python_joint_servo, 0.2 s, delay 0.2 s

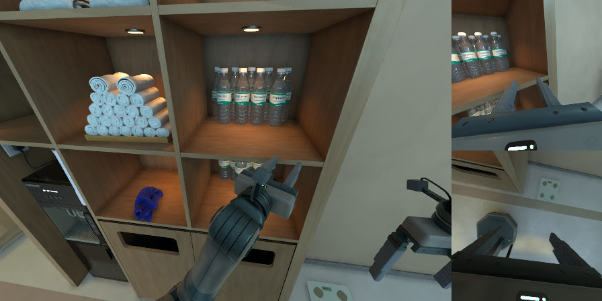R joints -22 115 20 138 -77 71 -125, 383 -385 1073, 0 0 -100, 0 -100 0, 128. L joints 33 -11 -43 138 -10 -83 17, 556 -121 1247, 86 -51 0, -51 -86 0, 53. Torso joints 756. Base. Head 6 29. Camera 145 6 1508, 87 9 -48, 10 -99 0
right.servo_j([-0.376, 2.000, 0.352, 2.406, -1.339, 1.246, -2.187])
right.gripper.move(0.128)
left.servo_j([0.579, -0.186, -0.747, 2.411, -0.182, -1.442, 0.294])
left.gripper.move(0.053)
torso.move(0.756)
base.move(0.000, 0.000, 0.000)
head.move(0.101, 0.501)

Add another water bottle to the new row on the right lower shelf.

right.servo_j([-0.373, 1.999, 0.352, 2.408, -1.338, 1.247, -2.186])
left.servo_j([0.994, -0.227, -0.688, 2.318, -0.057, -1.712, 0.450])
